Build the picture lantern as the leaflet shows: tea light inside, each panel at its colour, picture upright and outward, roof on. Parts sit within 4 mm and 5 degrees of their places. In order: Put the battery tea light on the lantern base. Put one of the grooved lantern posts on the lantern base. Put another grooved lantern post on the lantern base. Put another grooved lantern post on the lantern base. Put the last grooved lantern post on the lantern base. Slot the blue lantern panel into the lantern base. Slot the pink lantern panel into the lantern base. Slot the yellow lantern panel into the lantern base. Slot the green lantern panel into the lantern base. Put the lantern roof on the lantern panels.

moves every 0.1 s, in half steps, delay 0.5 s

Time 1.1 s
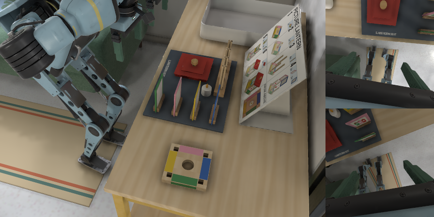C549 R478654446500600500459500409110e426615392 L500666511500600500459500409110e534631577

hold
B500499500
B501497500
B502494500
B502490500
B503487501
B504484501
B504481501
B505478500
B505476500
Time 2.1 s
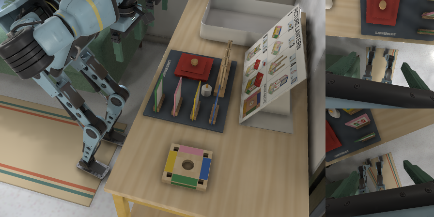C549 R478654445500600500459500409110e426615391 L500666510500600500459500409110e534631576

B506473501
B507471501
B507469501
B508467501
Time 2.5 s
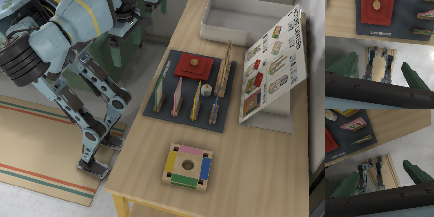C549 R477654438500600500459500409110e425615384 L499666503500600500459500409110e533631570

B508465501
B508463501
B508462502
B509462502
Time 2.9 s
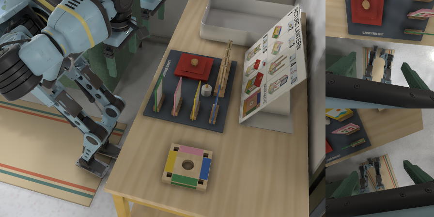C549 R475654427500600500459500409110e423615373 L496666492500600500459500409110e530631558

B509461501
B509461501
B509460501
B509460501
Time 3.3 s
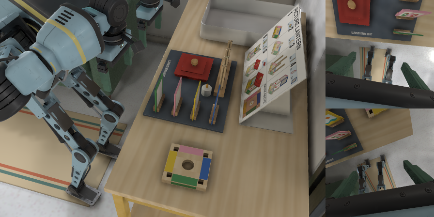C549 R472654412500600500460500409110e420615358 L494666477500600500460500409110e527631544

B509461501
B509462502
B509462502
B509463501
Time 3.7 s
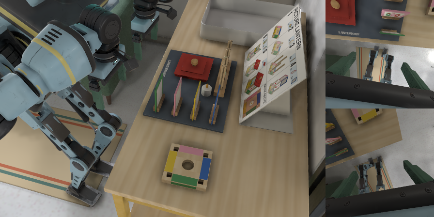C549 R469654395500600500460500408110e418615341 L490666461500600500460500408110e524631527

B508465501
B507467501
B507469501
B507470501
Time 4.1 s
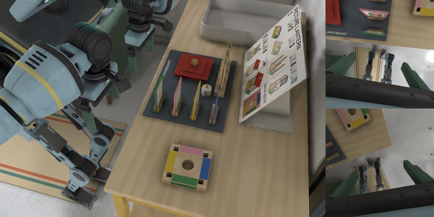C549 R466654378500600500460500408110e415615324 L487666444500600500460500408110e521631510

B507472501
B506475501
B505478500
B504481500
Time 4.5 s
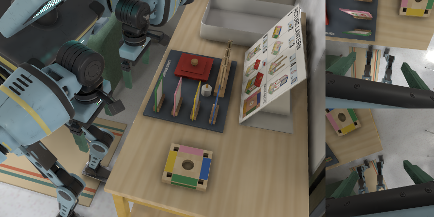C549 R464654363500600500461500408110e413615308 L485666428500600500461500408110e518631495

B504484501
B503487501
B502489500
B501493500
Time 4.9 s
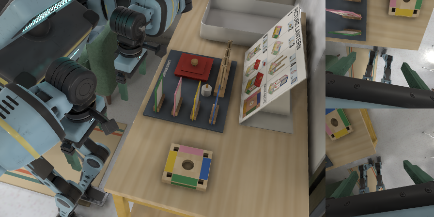C549 R462654351500600500461500408110e412615296 L483666416500600500461500408110e516631483

B501496500
hold
hold
hold
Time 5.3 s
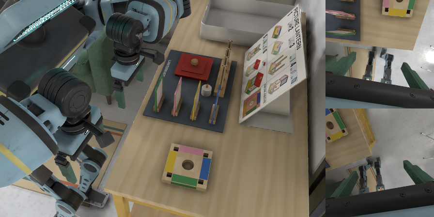C549 R461654344500600500461500408110e411615289 L482666409500600500461500408110e514631476

hold
R495500495 L507498506500496500460
R489500487 L515496512500492498460e497482526
R479500476 L530498526499486498460e494476548
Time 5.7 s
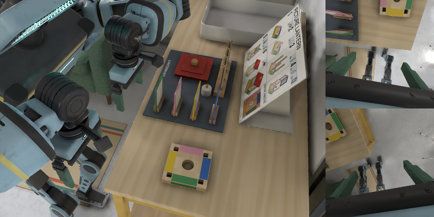C549 R461654342500600500461500408110e410615287 L481666407500600500461500408110e514631474

R470500465 L545502541497480495500e494490564
R467500460 L562510555498472493500e493506577
R467500460 L575516563500466494500
R476500471 L580518568500462494500
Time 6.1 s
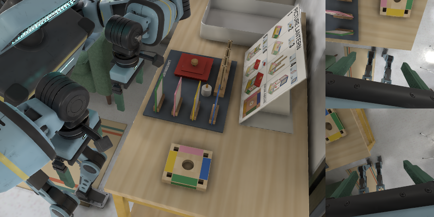C549 R460654341500600500461500408110e410615287 L482666408500600500462500408106e514631475

R484500481 L581522572500462494500
L581522572500462492500
L581522572500462492500
L581522570502462492500
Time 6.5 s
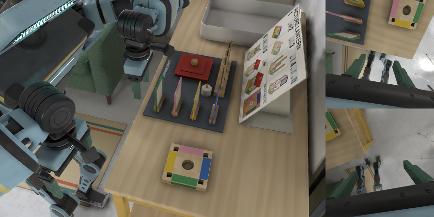C549 R455654335500600500461500408110e402618283 L491667416503600499476500403066e513629488

L581522570502462492500
R500500498 L581524570502464492500e477508548
L581528572504464493500
L577536571504464493500
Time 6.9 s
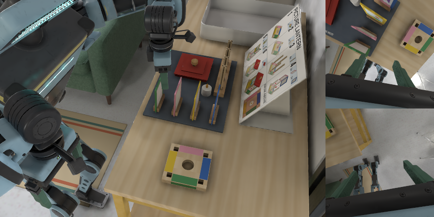C549 R451654330500600500461500408110e396620281 L509671431508600500504500400066e509634506

L574546566504464493500
L566562558504468493500
L552574546503476495500
L534576529501486496500
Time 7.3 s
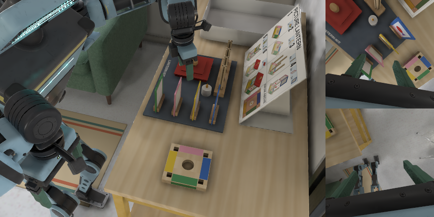C549 R451654330500600500461500408110e396620281 L526677446513599504532500405066e504637518

L517568515500492498500
L505548505e497510503
L500528500500500498500
L500512498
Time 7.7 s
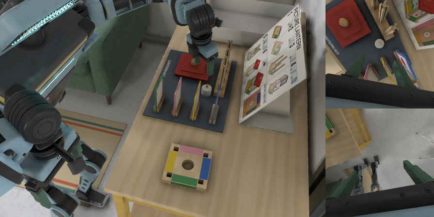C549 R451654330500600500461500408110e396621281 L542687460515598511555500417066e501642523

hold
hold
hold
hold
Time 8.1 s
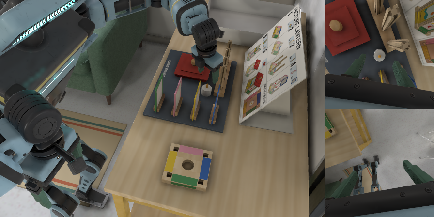C549 R451654330500600500461500408110e396620281 L547701464516598513561500421066e500647525

L500508500
L500516500
L502532500
L502544499
L500550500
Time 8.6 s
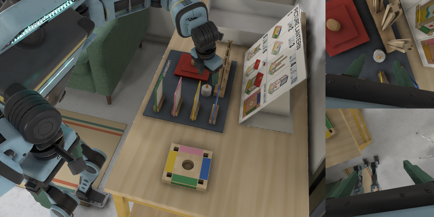C549 R451654330500600500461500408110e396620281 L547702464517598513561500421066e500647525

L500546500
L500536500
L500524500
hold
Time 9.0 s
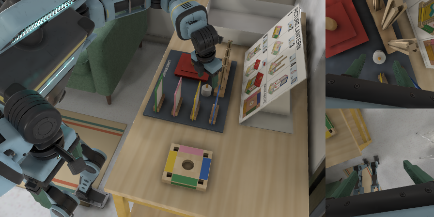C549 R451654330500600500461500408110e396620281 L547707464517598513561500421066e500648524

L500502500
hold
hold
L500500500500500500460
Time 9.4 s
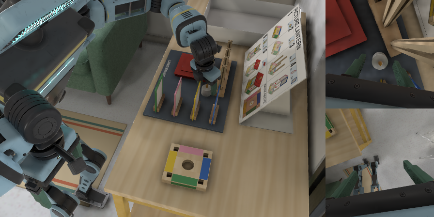C549 R451654330500600500461500408110e396620281 L547716464516598513561500421066e500652524

L500500500500500500460
L500500500500500500460
L500500500500500500460
L500500500500500500463
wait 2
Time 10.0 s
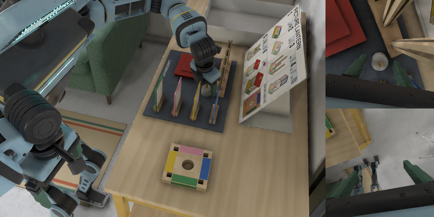C549 R451654330500600500461500408110e396620281 L547717464517598513561500421057e500652524

hold
L500490500
L500478500
L499458498
L499440498e502474500
L498420493e505466495
L495406486500500502500
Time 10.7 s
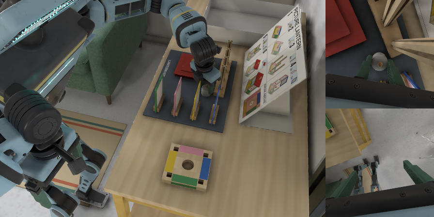C549 R451654330500600500461500408110e396620281 L547717464517598513561500421036e500652524

L493398471
L490402460500500502500
L484414440500500502500
L481432421499500504500e532468438
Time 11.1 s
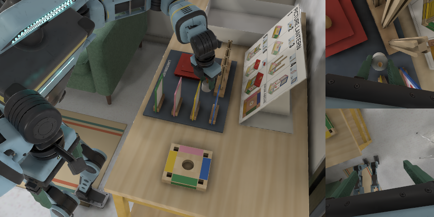C549 R451654330500600500461500408110e396620281 L547708464517598512561500421036e500649524

L477462405499500504500e535474427
Re498498500 L475488397497500503500e534484422
L474506394497500503500e529494421
L474512392495500503500
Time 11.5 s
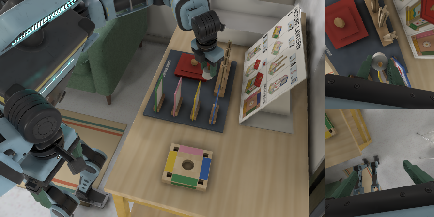C549 R451654330500600500461500408110e397620281 L545687458516598512561500421036e503642521

L472524394497500503500
L474524394497500503500
L474522394497500503500
L473526396495500503500e507506409
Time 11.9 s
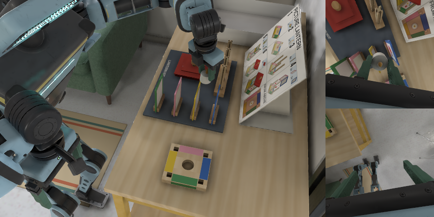C549 R451654330499600500461500408110e397621281 L540678439513598511561501421036e510637505

L474534398
L475542403498500501500
L478552410497500503500
L483564423
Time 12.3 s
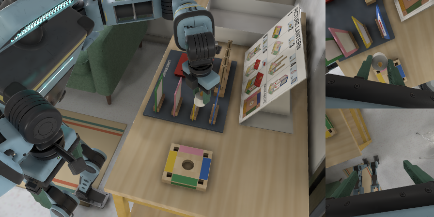C549 R451654330499600500461500408110e396620281 L534682416511599509561501421036e514638486

L487566447498500501500
L493558469e494526476
L497544487e498516493
L499530496
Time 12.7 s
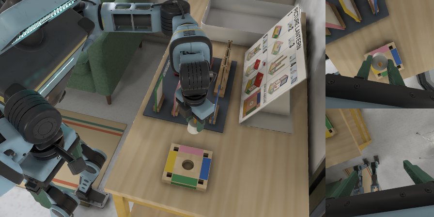C549 R451654330500600500461500408110e396620281 L528689394508599507562501421036e515641467

hold
L502502500
hold
hold
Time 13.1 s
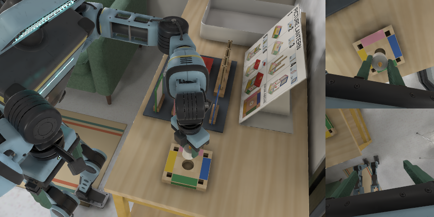C549 R451654330500600500461500408110e396620281 L525702382507600506562501421036e513648455

L500518500
L500534500500500498500
L500534500
L500522500
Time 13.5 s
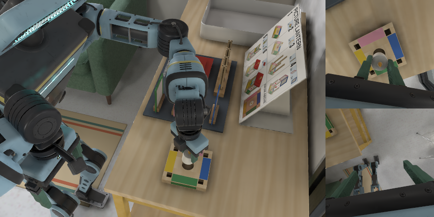C549 R451654330500600500461500408110e396620281 L525706381507600506562500421036e513650455

L500514500
L500510500
L502506500
L503504503
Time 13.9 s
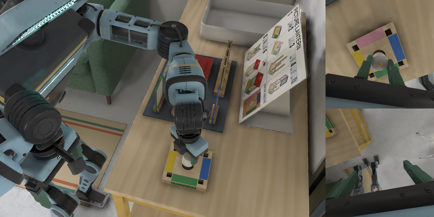C549 R451654330500600500461500408110e396620281 L525711381507600506562500421036e512652455

L503502503
L503502503500500498500
L501502502503500495500
L500506500508500492500
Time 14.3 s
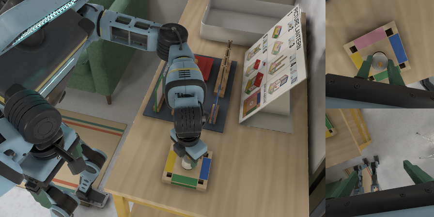C549 R451654330500600500461500408110e396620281 L525714381508600506562500421036e512654455

L499508498509500490500
L499512498509500490500
L498512500506502491500
L498514500503500495500
